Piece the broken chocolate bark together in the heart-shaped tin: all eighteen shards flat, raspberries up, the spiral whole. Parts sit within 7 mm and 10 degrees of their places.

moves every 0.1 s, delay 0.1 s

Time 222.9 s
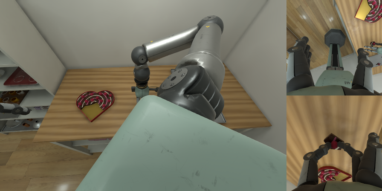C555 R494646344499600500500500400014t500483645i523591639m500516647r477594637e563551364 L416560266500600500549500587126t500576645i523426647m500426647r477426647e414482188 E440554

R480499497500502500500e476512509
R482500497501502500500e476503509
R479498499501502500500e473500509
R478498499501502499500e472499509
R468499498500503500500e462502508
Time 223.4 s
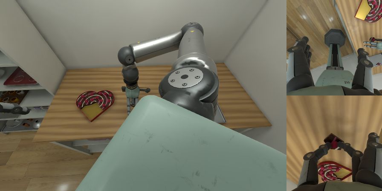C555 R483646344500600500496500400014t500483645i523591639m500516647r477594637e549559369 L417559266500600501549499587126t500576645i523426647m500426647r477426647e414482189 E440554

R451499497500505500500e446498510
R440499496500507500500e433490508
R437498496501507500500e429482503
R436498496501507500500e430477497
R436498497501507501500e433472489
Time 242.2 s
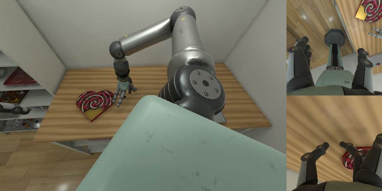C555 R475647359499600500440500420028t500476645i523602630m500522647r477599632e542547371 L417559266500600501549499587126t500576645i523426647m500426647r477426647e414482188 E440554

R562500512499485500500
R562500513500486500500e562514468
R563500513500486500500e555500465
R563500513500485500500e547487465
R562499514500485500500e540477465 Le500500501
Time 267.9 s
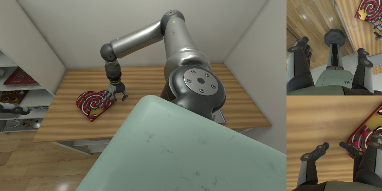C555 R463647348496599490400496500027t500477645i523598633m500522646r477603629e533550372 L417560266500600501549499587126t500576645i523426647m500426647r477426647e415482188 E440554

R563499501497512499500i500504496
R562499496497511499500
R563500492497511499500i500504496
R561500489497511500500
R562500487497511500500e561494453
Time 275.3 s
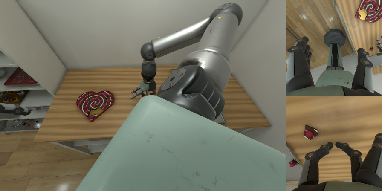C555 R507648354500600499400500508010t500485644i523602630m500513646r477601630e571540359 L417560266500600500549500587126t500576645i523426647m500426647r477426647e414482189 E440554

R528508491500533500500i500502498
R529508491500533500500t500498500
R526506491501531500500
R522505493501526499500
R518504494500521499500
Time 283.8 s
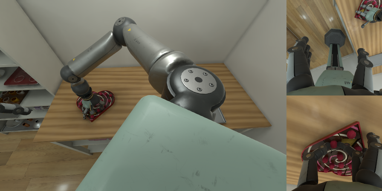C555 R425659334500600500410500457015t500482645i523587640m500515646r477587641e483552362 L417560266500600500549499587126t500576645i523426647m500426647r477426647e415482189 E440554

hold
Rt500499500m500501500
Rt500498500
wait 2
R501492499t500501500
R502483499t500500499m500501500
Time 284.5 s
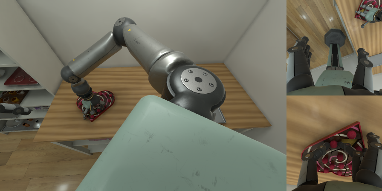C555 R425659334500600500410500457019t500479645i523587640m500516647r477587641e483552362 L417560266500600501549499587126t500576645i523426647m500426647r477426647e415482189 E440554

R510476502500501500500t500497500i500504497m500505500r500504497
R522473507500502500500t500497500i500509494m500505500r500510493
R539480513500504499500i500510493m500504500r500511492e537487516
R552490518500505499500i500508495r500510493e549492518
R558497521500506500500i500506496m500501500e557499516
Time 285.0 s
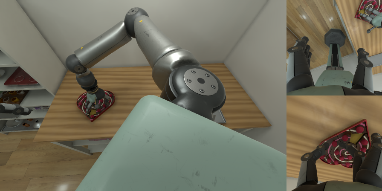C555 R437648338500600500408500460026t500477645i523595634m500521647r477596634e495546367 L417560266500600501549499587126t500576645i523426647m500426647r477426647e415482189 E440554

R561499521499506500500i500505496r500505496
R559499520499506500500
R559499520500506499500i500502498
R560499520500507499500
R560499520500507499500i500501499
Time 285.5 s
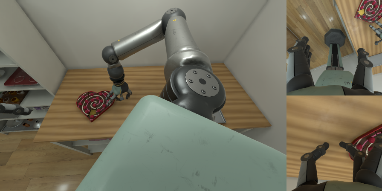C555 R469648351500600500404500471027t500477645i523602630m500522647r477602629e530548372 L417560266500600500549499587126t500576645i523426647m500426647r477426647e414482188 E440554

R560500521500506500500
R559500520500506500500
R558500519500506500500
R559500520500506500500
R560499520500507500500e550499466
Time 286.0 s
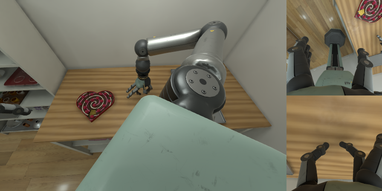C555 R501648363499600500401499483027t500477645i523602629m500522647r477602629e567555361 L417560266500600500549499587126t500576645i523426647m500426647r477426647e414482188 E440554

R560499520500507500500e542485468
R559499521500506499500e533474470
R558499522501506500500e526473472
R558499522501506500500e522482473
R559499522501507500500
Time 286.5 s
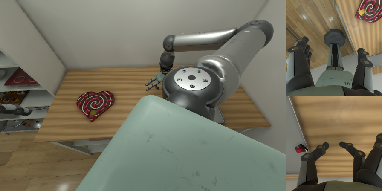C555 R534648376500600500400500495027t500477645i523602629m500522647r477602629e590547343 L416561266500600500549499587126t500576645i523426647m500426647r477426647e414482189 E440554

R557499520500506500500
R552499518500505500500
R545502516500505500500
R536505512500504500500e505501493
R526507508501503499500
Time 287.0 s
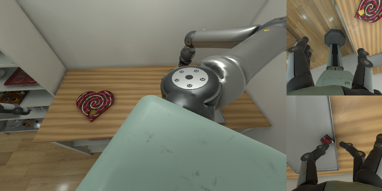C555 R562648387500600499400500505027t500477645i523602629m500522647r477602629e597542333 L416560266500600501549499587126t500576645i523426647m500426647r477426647e414482189 E440554

R516509504501502499500
R508508502
R503505500
hold
R500500499
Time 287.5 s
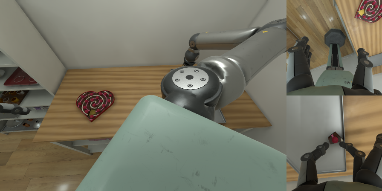C555 R569652389500600500400500507027t500477645i523602629m500522647r477602629e597543332 L416560266500600500549499587126t500576645i523426647m500426647r477426647e414482188 E440554

hold
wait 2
R499502499
R498506499
R498509499
R499510499t500502500m500498500
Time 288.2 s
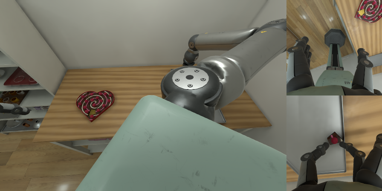C555 R568654390500600500400500507027t500477645i523602629m500522647r477602629e597543333 L416560266500600501549499587126t500576645i523426647m500426647r477426647e414482189 E440554

R500508499t500505500m500495500
R501506498t500505500m500495500
R501503498t500505500m500495500
R500501499t500505500m500495500
Rt500505500m500495500
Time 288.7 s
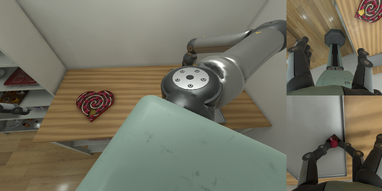C555 R568658389500600500400500507018t500481645i523602629m500517647r477602629e596544335 L416560266500600500549500587126t500576645i523426647m500426647r477426647e414482188 E440554

Rt500502499i500500501m500496499
Rt500504498i500496504m500493497r500495504
Ri500494505r500494505
Rt500506498i500493505m500492497r500494505
R500498499i500495504m500493498r500494505
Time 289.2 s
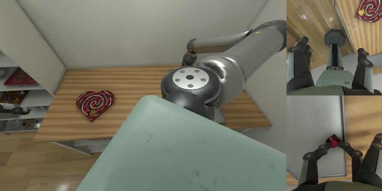C555 R568658390500600500400500507015t500482645i523599632m500515647r477599632e596544335 L416560266500600500549499587126t500576645i523426647m500426647r477426647e414482189 E440554

R500496498i500493505r500494505
R501491498r500493505
R499485498m500492497r500496503
R492476496500498500500i500497502
R482471492500496500500e503496495
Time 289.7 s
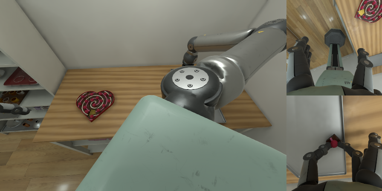C555 R567655389500600500400500507015t500483645i523591639m500515647r477590639e597543334 L416560266500600500549500587126t500576645i523426647m500426647r477426647e414482188 E440554

R466477486500492500500
R451488481500488500500
R444495478500486500500
R442498478500486500500i500499501r500501499e485509522
R442499478499485500500
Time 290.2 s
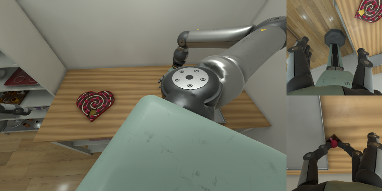C555 R547646382500600501400501490014t500483645i523589640m500515647r477590639e595543336 L416560266500600500549500587126t500576645i523426647m500426647r477426647e414482189 E440554

R441499477499485500500
R442499477500485500500i500501499r500498501
R442499477500485501500
R442498478500486501500
R441499478500485500500i500499500r500497502
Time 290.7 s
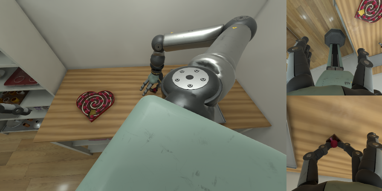C555 R518646371501600500406501465014t500483645i523588640m500515647r477590639e580548353 L416560266500600500549500587126t500576645i523426647m500426647r477426647e414482189 E440554

R441499478500485500500
R442499478500486500500i500498501r500498501
R442499478500486500500
R440498477500485500500e434511519
R441499477500485500500e431501514
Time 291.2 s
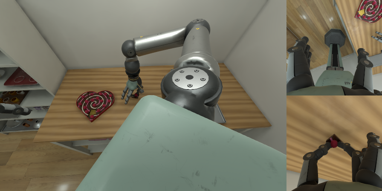C555 R482647357500600500421500439014t500483645i523587640m500515647r477586641e551556368 L417560266500600500549500587126t500576645i523426647m500426647r477426647e414482188 E440554

R442499478500486501500e429488509
R442498478501486501500e429481503
R442498479501485501500e428477495 Le499500502
R442499478500485500500e430476489
R442499479500486500500e435483484
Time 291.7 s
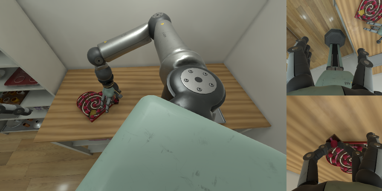C555 R450647345500600500441500419014t500483645i523587640m500515647r477586641e512550371 L417561266500600500549500587126t500576645i523426647m500426647r477426647e414482189 E440554

R445498479500487501500e441492479
R450500480500487501500
R457504483500489501500
R466508487500492501500
R478511491500494501500
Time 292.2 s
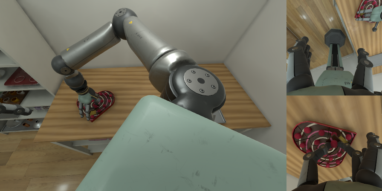C555 R423647335500600500461500408014t500483645i523587640m500515647r477586641e482546361 L417561266500600500549500587126t500576645i523426647m500426647r477426647e415482189 E440554

R488512494
R496510497500499500500
R500506499
hold
hold
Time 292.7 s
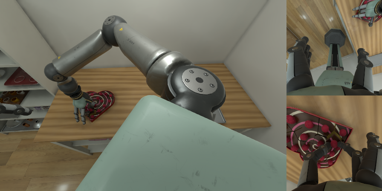C555 R414654331500600500468500405014t500483645i523587640m500515647r477586641e475549357 L417561266500600500549499587126t500576645i523426647m500426647r477426647e415482189 E440554

hold
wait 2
R501500499
R501502499
R500503499
R500504499
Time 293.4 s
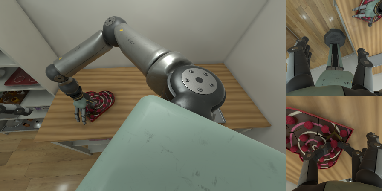C555 R414655331500600500468500405014t500483645i523587640m500515647r477586641e476550357 L417561266500600501549499587126t500576645i523426647m500426647r477426647e414482189 E440554

R501504499
R501504499
R500504499
R501504499
R501504499
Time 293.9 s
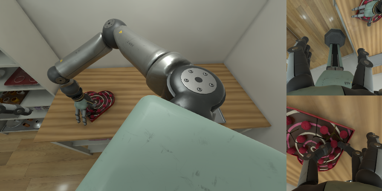C555 R414657331500600500468500405014t500483645i523587640m500515647r477586641e475551356 L417561266500600501549499587126t500576645i523426647m500426647r477426647e414482189 E440554

R501504499
R501503499t500503500m500496499
Rt500501500m500499500
R501500499t500499500m500501500
hold
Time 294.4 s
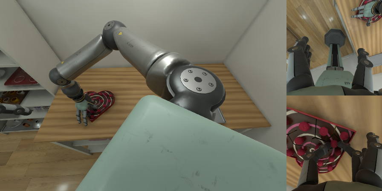C555 R414659331500600500468500405016t500482645i523587640m500516647r477586641e475553356 L417561266500600501549499587126t500576645i523426647m500426647r477426647e414482189 E440554

Rt500499499m500501499
Rt500498500m500501500
Rt500498500m500502500
Ri500502499r500502499
Ri500509494r500509494
R500495499i500511492r500512492
R500487499i500511492r500511492
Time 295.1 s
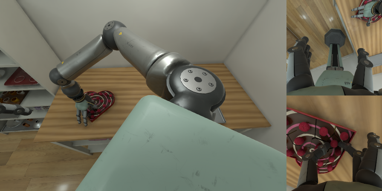C555 R414659331500600500468500405021t500480645i523590639m500519647r477589639e475553356 L417561266500600501549499587126t500576645i523426647m500426647r477426647e414482189 E440554

R501476499t500497500i500508494m500503500r500508494
R502465500t500494500i500505496m500506500r500505496e503478501
R502454501t500491500m500509500e505469501
R506445502t500489500m500511500r500501499e510460501
R512442506t500488500m500512500e517455502
